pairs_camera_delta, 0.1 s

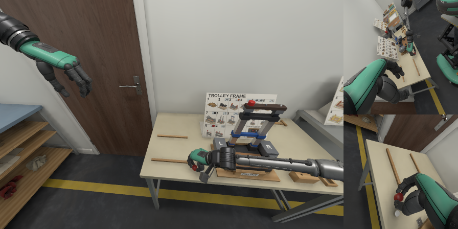R 115 262 570, 1 79 62, -65 -47 60, 17, tips 15 31 124, 24 63 125, 6 64 125, -10 42 56, -22 41 51. L -299 -68 353, 1 78 62, -100 6 -6, 38, tips 15 -20 125, 24 -73 125, 7 -74 126, -10 -40 66, -21 -39 60. Base. Head 5 35. Camera 1375, -1 -78 -62

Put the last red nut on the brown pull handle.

R: position x=+9 y=-11 z=-7 rotation rx=+0.5 ry=-0.4 rz=-0.3 grip=-15 thumb thumb_x=+0 thumb_y=+12 thumb_z=-3 index index_x=-1 index_y=-6 index_z=-2 middle middle_x=+0 middle_y=-7 middle_z=-3 ring ring_x=+0 ring_y=+0 ring_z=+0 little little_x=+0 little_y=+0 little_z=+0 | L: thumb thumb_x=+0 thumb_y=+1 thumb_z=+0 ring ring_x=+0 ring_y=+0 ring_z=-1 little little_x=+0 little_y=+0 little_z=+0 | base forward=+0 left=+0 turn_left=+0.0
